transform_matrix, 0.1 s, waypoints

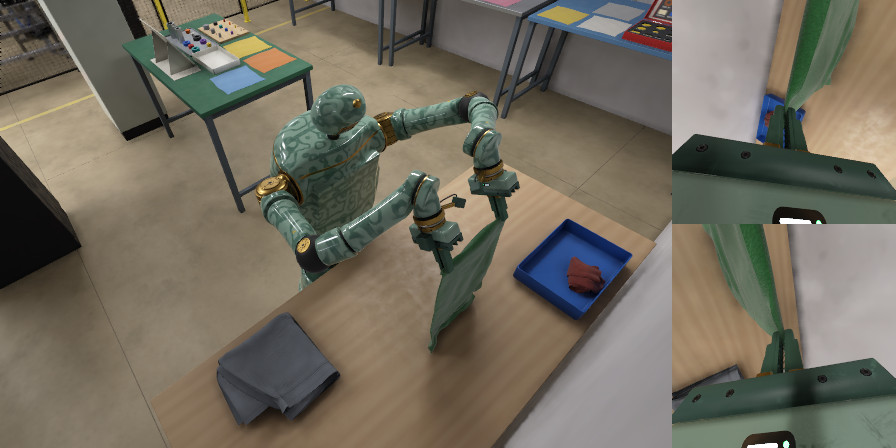R 598 -103 1224, 50 0 -86, 86 4 50, 4. L 595 133 1222, 50 2 -87, -87 -1 -50, 4. Base. Camera 838 -603 1975, -53 40 -75, 66 75 -6
right matrix: -0.029 0.864 0.503 0.598 0.999 0.036 -0.003 -0.103 -0.021 0.503 -0.864 1.224; gripper: 0.004
left matrix: 0.020 -0.866 0.500 0.595 -1.000 -0.011 0.021 0.133 -0.012 -0.500 -0.866 1.222; gripper: 0.004
base: 0.000 0.000 0.000

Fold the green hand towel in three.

right matrix: -0.024 0.851 0.525 0.580 1.000 0.029 0.000 -0.105 -0.015 0.525 -0.851 1.187
left matrix: 0.020 -0.850 0.526 0.575 -1.000 -0.013 0.017 0.133 -0.007 -0.526 -0.851 1.185; gripper: 0.000
base: 0.000 0.000 0.001
